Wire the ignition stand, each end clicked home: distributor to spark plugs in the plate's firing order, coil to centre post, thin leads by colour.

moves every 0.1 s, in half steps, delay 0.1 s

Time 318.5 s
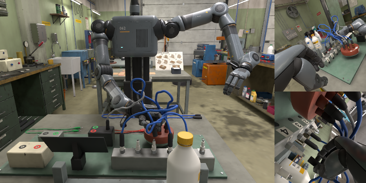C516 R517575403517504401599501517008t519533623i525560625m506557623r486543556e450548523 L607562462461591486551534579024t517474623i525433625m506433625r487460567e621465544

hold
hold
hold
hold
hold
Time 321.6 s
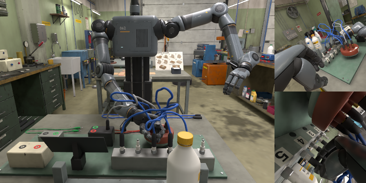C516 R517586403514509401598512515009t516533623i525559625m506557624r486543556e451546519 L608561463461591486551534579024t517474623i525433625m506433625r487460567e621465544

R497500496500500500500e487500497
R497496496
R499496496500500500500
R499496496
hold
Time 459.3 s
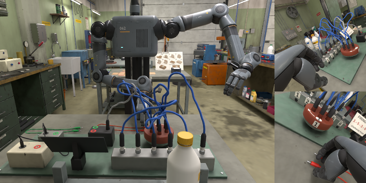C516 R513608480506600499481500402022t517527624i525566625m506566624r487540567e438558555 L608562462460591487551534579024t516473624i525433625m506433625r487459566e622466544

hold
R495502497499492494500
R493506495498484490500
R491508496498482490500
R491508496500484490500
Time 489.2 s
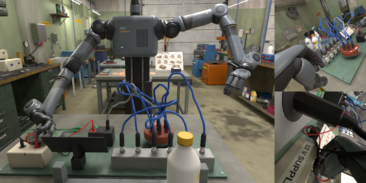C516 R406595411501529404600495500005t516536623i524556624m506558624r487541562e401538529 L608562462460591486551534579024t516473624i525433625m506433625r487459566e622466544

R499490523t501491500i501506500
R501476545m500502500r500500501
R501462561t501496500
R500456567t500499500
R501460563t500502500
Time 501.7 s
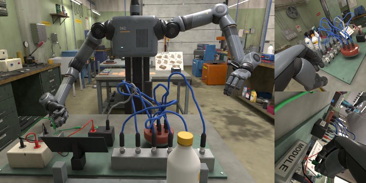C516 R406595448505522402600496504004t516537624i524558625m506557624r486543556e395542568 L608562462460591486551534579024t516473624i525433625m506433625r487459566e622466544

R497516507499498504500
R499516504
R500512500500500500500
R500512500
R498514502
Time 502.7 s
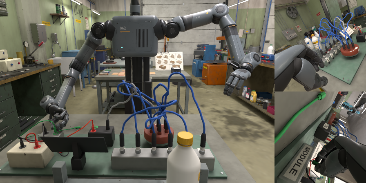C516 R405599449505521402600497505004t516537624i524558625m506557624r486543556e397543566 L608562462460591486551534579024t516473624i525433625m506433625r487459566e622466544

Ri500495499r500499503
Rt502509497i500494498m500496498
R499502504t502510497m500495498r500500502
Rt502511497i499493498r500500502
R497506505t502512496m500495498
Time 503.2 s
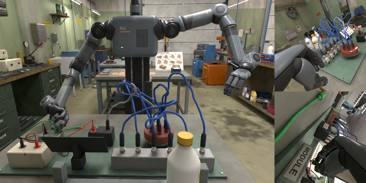C516 R405599449505521402600497505004t516537624i524558625m506557624r487542560e397543566 L608562462460591486551534579024t516473624i525433625m506433625r487459566e622466544

R497510505
R498514502
R498516500502500502500
R498518502
R496520503
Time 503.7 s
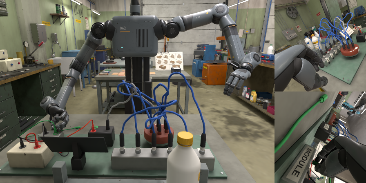C516 R405601449505521402600498505004t516538623i524558625m506557624r487542561e397544566 L608562462460591486551534579024t516473624i525433625m506433625r487459566e622466544

hold
R496512503
hold
hold
R498506500
R500500500502500500500
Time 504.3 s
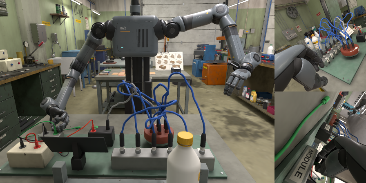C516 R405602449505521402600498505003t516538623i524558625m506558624r487542561e397544565 L608562462460591486551534579024t516473624i525433625m506433625r487459566e622466544

R500498498500500500500
R500496498
hold
hold
R500502500t501508498i500495498m500496499r500499501
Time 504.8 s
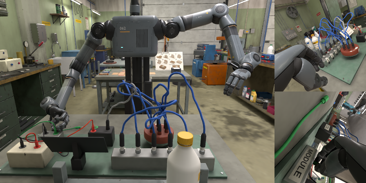C516 R405601449505522402600498505003t517538623i524558625m506557624r487542561e397544566 L608562462460591487551534579024t516473624i525433625m506433625r487459566e622466544

R500504500t501504498i500498498m500499499r500499502
Rt500496500i500504499m500504500r500499504
R500500502t500491500i501507500m500508500r500499505
R500496512t500490500i501508500m500508500
R499488525i500505500m500506500r500500502
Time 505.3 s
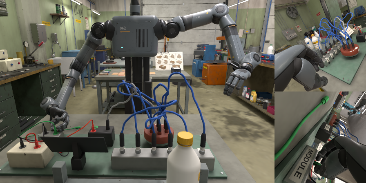C516 R405602450505521402600498505014t517532623i525563625m506562624r487540566e397544566 L608562462460591487551534579024t516473624i525433625m506433625r487459566e622466544

R499476545t500497500
R498464560
R498460568
R499462562
R500476537
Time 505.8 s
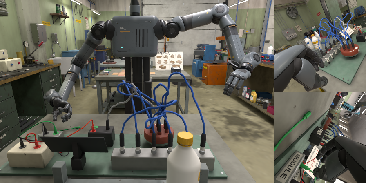C516 R405594464505522403600498504022t516527623i525566624m506567624r487540567e395539580 L608562462460591486551534579024t516473624i525433625m506433625r487459566e622466544

hold
hold
hold
R501492516504504499500t500501500
R505482532511510496500m500499500
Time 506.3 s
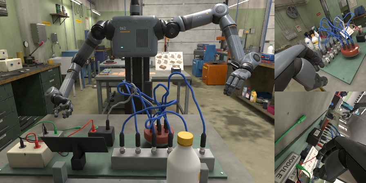C516 R405591467504522402600498504022t516527623i525566624m506567624r487540567e394537585 L608562461460591487551534579024t516473624i525433625m506433625r487459566e622466544

R509482533517516492500
R511488524523522491500
R512496518527524490500
R513500516526524488500
R515504515524526487500
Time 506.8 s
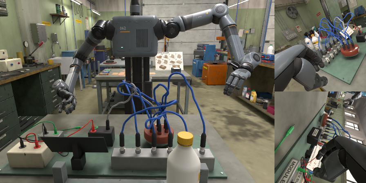C516 R407589474489541409598492485021t517528624i525566624m506566624r487540567e394530596 L608562462460591486551534579024t516473624i525433625m506433625r487459566e622466544

R517506515524526487500
R521510514523526485500
R521514512523526485500
R520516510523524485500
R518514508521524485500
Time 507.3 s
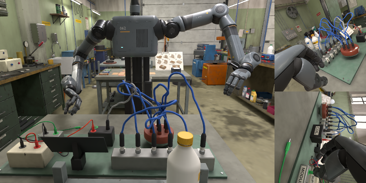C516 R411592478476562426590486459021t517528624i525566624m506566624r487540567e394526601 L608562462460591486551534579024t516473624i525433625m506433625r487459566e622466544

R516512509521526483500
R516510509523526483500
R514508507523524483500
R509506506521524483500
R507504505521524483500
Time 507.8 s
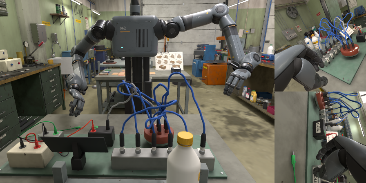C516 R415596481472580447575484436021t517528624i525566624m506566624r487540567e390523598 L608562462460591486551534579024t516473624i525433625m506433625r487459566e622466544

R505504505523524481500
R503502505523524481500
R501500506521524481500
R499498504520524479500
R495496503520524479500
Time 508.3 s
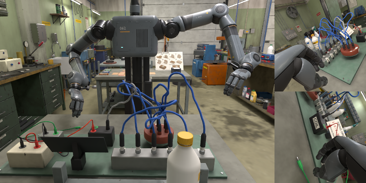C516 R416597484477593471555488418021t517528624i525566624m506566624r487540567e384519593 L608562462460591486551534579024t516473624i525433625m506433625r487459566e622466544

R495498503520524479500
R495504503520524477500
R496508501517522476500
R496512501517522476500
R496518501517522476500
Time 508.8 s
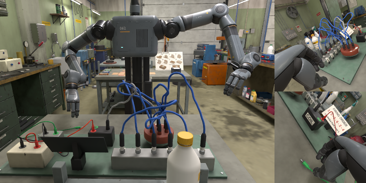C516 R415598485494600492534494406021t517528624i525566624m506566624r487540567e379515587 L608562462460591486551534579024t516473624i525433625m506433625r487459566e622466544

R496522501515522476500
R498526500510518481500
R500526502505510487500
R500516502503504493500
hold
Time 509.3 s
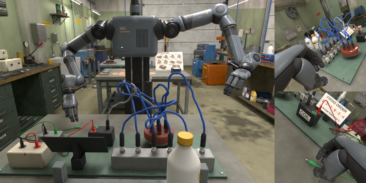C516 R415605486511599502519500402021t517528624i525566624m506566624r487540567e379516584 L608562462460591486551534579024t516473624i525433625m506433625r487459566e622466544

hold
R504520481500500500500
R507538464502500498500
R506542472
R504536491
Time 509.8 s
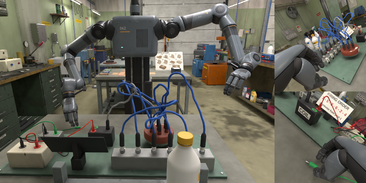C516 R416610481512599503519501402021t517528624i525566624m506566624r487540567e380521580 L608562462460591486551534579024t516473624i525433625m506433625r487459566e622466544

R502526502
R502514502
R500506502
hold
Rm500501501
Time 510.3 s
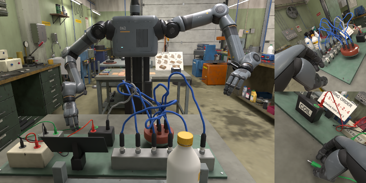C516 R417614480512599503519500402021t517528624i525566624m506565624r487540567e382525578 L608562462460591486551534579024t516473624i525433625m506433625r487459566e622466544

hold
Rt500502500i500498500m500500501
Rt500505500i500496500m500497501
Ri500496500
Rt500505500i500495500m500496501
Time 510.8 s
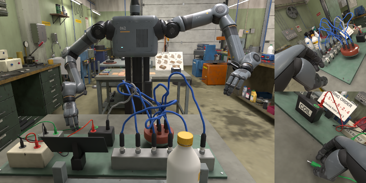C516 R417614480512599502519500402016t517531624i525564625m506563624r487540567e382525578 L608562462460591486551534579024t516473624i525433625m506433625r487459566e622466544

Rt500504500i500495500m500496501
Rt500504500i500495500m500496501
Rt500504500i500495500m500496500
Rt500499500i500495500m500495500
Rt500503499i500499500m500499500
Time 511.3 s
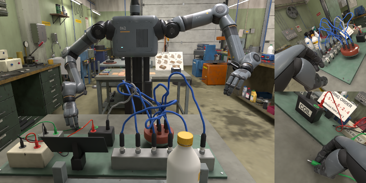C516 R417614480512599502519500402006t517535624i524558625m506558624r487540567e382525578 L608562462460591486551534579024t516473624i525433625m506433625r487459566e622466544

Rt501509497i500496498m500496498r500500498
Rt502515495i500494497m500495497r500500497
Rt502515495
Rr500500497
Rr500500497
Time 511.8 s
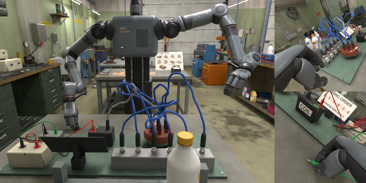C516 R417614480512599503519500402004t517536623i524557624m506557624r487540564e382525578 L608562462460591486551534579024t516473624i525433625m506433625r487459566e622466544

Rt501509498i500496499m500497499
Rt501507498r500500497
hold
hold
Rt501510497r500501499
hold
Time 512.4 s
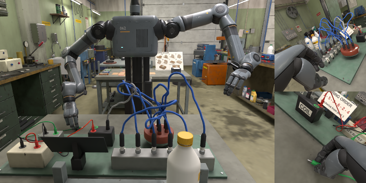C516 R417614480512599503519500402004t517536623i524557625m506557624r487540560e382525578 L608562462460591486551534579024t516473624i525433625m506433625r487459566e622466544

Rt501512497i500494498m500495499
R501504504t501513496m500495498r500501499
R501502504
R501500504t501510497m500496498r500501498
R498496502t501507498i500496499m500497499r500501500
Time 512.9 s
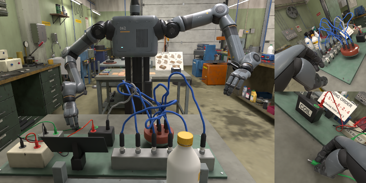C516 R417614480512599503519500402004t516537623i524557625m506557624r487542559e382525578 L608562462460591486551534579024t516473624i525433625m506433625r487459566e622466544

R500488502r500500501
R500480500
R500462500r500499502
R500450500r500499502
R500464500
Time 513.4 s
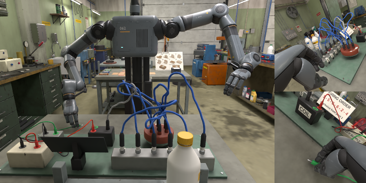C516 R417609481512599503519501402004t516537624i524558625m506557625r487542559e380522579 L608562462460591487551534579024t516473624i525433625m506433625r487459566e622466544

hold
hold
hold
R502480498496496503500
R501462496491490506500
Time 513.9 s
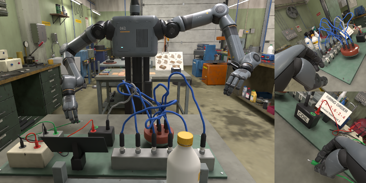C516 R417605481512599503519501402004t516537624i524558625m506557625r487541561e379519579 L608562462460591486551534579024t516473624i525433625m506433625r487459566e622466544

R501460494486482509500
R498466492480476512500
R498468490478472513500
R497466486476472511500
R496464482476474511500
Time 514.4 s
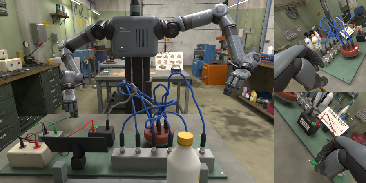C516 R417595478504599490536489407004t516537624i524558625m506557625r487541561e376512581 L608562462460591486551534579024t516473624i525433625m506433625r487459566e622466544

R496462480478474511500
R496458478478472511500
R493456475476472511500
R492456469476474511500
R491454467476474513500
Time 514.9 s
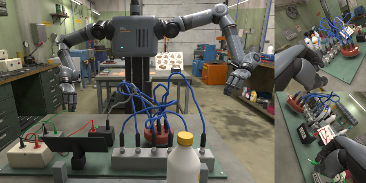C516 R415584472499595468560475424004t516537624i524558625m506557625r487541561e373504579 L608562462460591486551534579024t516473624i525433625m506433625r487459566e622466544

R495454466476474513500
R499458467476474511500
R506464470476474511500
R511470473474474514500
R515476476475476516500
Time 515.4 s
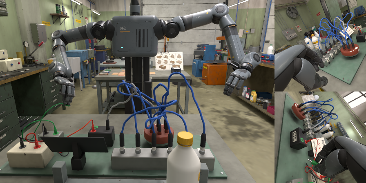C516 R414572463499585447579469447004t516537624i524558625m506557625r487541561e370497573 L608562462460591486551534579024t516473624i525433625m506433625r487459566e622466544

R520482479475478516500
R527490484472478514500
R534498487472478514500
R541504489472480514500
R547512492472480514500
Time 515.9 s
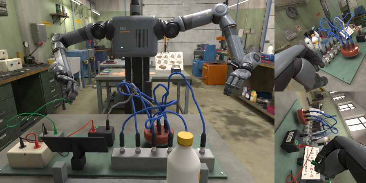C516 R421568457501569428592471474004t517537624i524558625m506557624r487541561e371504572 L608562462460591486551534579024t516473624i525433625m506433625r487459566e622466544

R556522496470482514500
R563530499470482512500
R564534501470482512500
R561538499468484513500
R558540494468484511500
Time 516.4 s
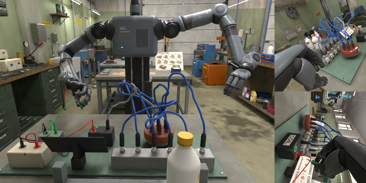C516 R437573455508547412598479498004t517537624i524558625m506557625r487541561e379522573 L608562462460591486551534579024t516473624i525433625m506433625r487459566e622466544

R550540487467484507500
R541540481467484507500
R532538475468486505500
R523534473478490503500
R515526474486494501500
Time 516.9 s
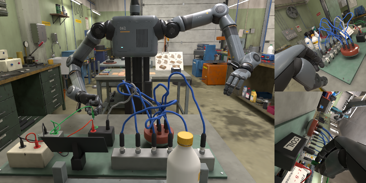C516 R450583451519518404598489517004t517537624i524558625m506557625r487541561e392540569 L608562462460591486551534579024t516473624i525433625m506433625r487459566e622466544

R507514484
hold
hold
hold
hold
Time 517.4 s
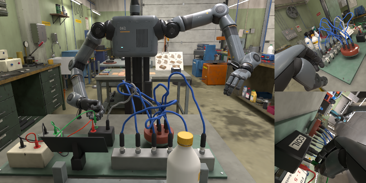C516 R453586447522512403597490521004t517537624i524558625m506557625r487541561e396543565 L608562462460591487551534579024t516473624i525433625m506433625r487459566e622466544

hold
hold
hold
hold
hold
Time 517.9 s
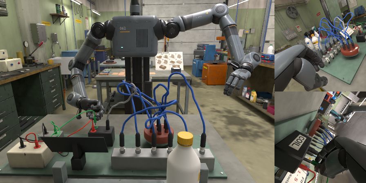C516 R453586447522512403597490520004t517537624i524558625m506557625r487541561e396543565 L608562462460591487551534579024t516473624i525433625m506433625r487459566e622466544

hold
hold
hold
R498508502498500500500
R496516503
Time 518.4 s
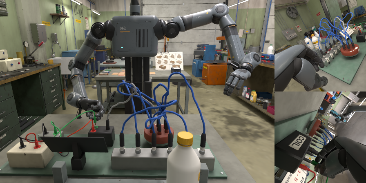C516 R453586447522512403597490520004t517537624i524558625m506557625r487541561e396543565 L608562462460591487551534579024t516473624i525433625m506433625r487459566e622466544

R496516503
R498512500
R498512500
R500514500
R500510500
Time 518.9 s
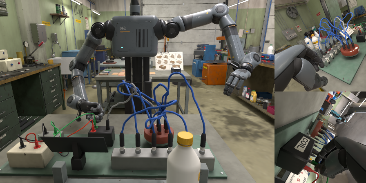C516 R452590448522511403597490521004t516537624i524558625m506557624r487541561e398544564 L608562462460591486551534579024t516473624i525433625m506433625r487459566e622466544

hold
hold
R498512500502500502500
R496518501r500500501
R496522501r500500502
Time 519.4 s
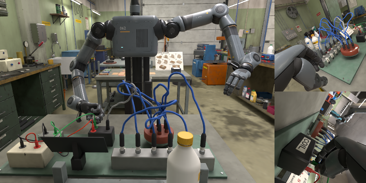C516 R452591448522511403597491521004t516537623i524558625m506557625r487541561e398545564 L608562462460591486551534579024t516473624i525433625m506433625r487459566e622466544

R496524501
R496522501504502501500
hold
hold
hold
